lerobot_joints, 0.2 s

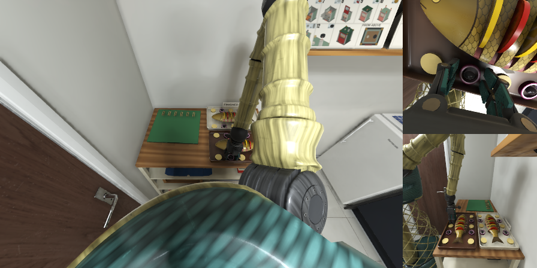R joints 133 41 -27 137 13 17 -19, 328 -481 27, 1 0 -100, -65 -76 0, 56. Torso joints 826. Base. Head -40 51. Camera 109 -50 790, 49 -41 -77, -65 -76 0
{"j1.pos": 132.8, "j2.pos": 41.4, "j3.pos": -26.8, "j4.pos": 137.2, "j5.pos": 12.8, "j6.pos": 17.2, "j7.pos": -19.4, "grip.pos": 50, "t1.pos": 826.3, "forward.pos": 0.0, "left.pos": 0.0, "turn_left.pos": 0.0, "pan.pos": -40.3, "tilt.pos": 50.5}

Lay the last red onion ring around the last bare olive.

{"j1.pos": 133.3, "j2.pos": 41.2, "j3.pos": -27.1, "j4.pos": 137.5, "j5.pos": 12.8, "j6.pos": 17.0, "j7.pos": -19.4, "grip.pos": 50, "t1.pos": 826.5, "forward.pos": -0.1, "left.pos": 0.0, "turn_left.pos": 0.0, "pan.pos": -40.2, "tilt.pos": 50.5}
